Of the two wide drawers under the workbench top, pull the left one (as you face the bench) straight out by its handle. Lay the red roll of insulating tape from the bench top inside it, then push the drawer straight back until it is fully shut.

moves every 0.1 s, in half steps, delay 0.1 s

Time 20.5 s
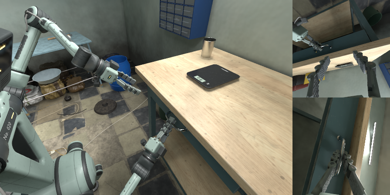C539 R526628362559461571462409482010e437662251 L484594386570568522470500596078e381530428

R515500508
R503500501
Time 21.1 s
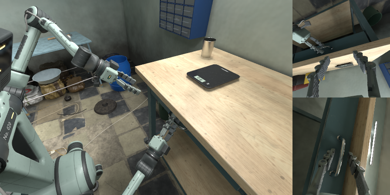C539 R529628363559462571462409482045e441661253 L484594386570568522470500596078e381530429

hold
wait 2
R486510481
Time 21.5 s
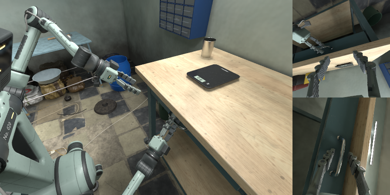C539 R529628363559462571463409482045e441661253 L484594386570568522470500596078e381530429

R470520463
R460524452
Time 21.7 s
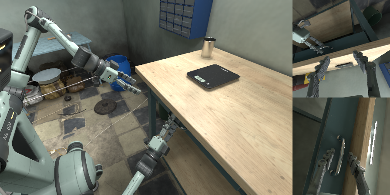C539 R528629362559462571463409482045e439661251 L484594386570568522470500596078e381530429

R457524450
R461524456
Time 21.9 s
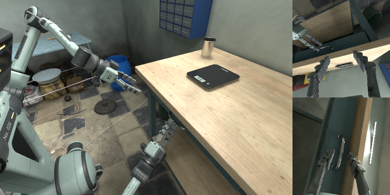C539 R523632356559462571463409482045e435661246 L484594386570568522470500596078e381530429

R470518465
R482510476
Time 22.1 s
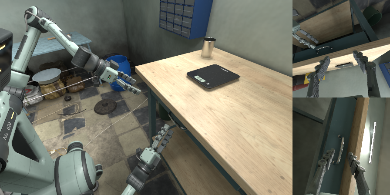C539 R519635351559462571463409482045e431661240 L484594386570568522470500596078e381530429

R490506487
R494504494
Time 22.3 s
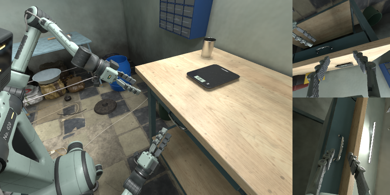C539 R517636349559462571463409482045e429660237 L484594386570568522470500596078e381530429

hold
hold
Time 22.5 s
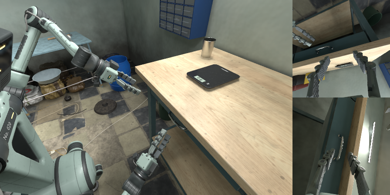C539 R516637348559462571463409482045e429660236 L484594386570568522470500596078e381530429

hold
hold
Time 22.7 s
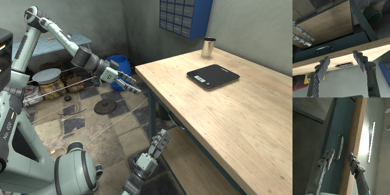C539 R516637348559462571463409482045e429660236 L484594386570568522470500596078e381530429

hold
hold
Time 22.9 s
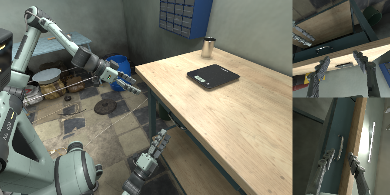C539 R516637348559462571463409482045e429660236 L484594386570568522470500596078e381530429

hold
hold
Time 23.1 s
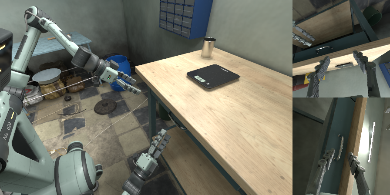C539 R516637348559462571463409482045e429660236 L484594386570568522470500596078e381530429

hold
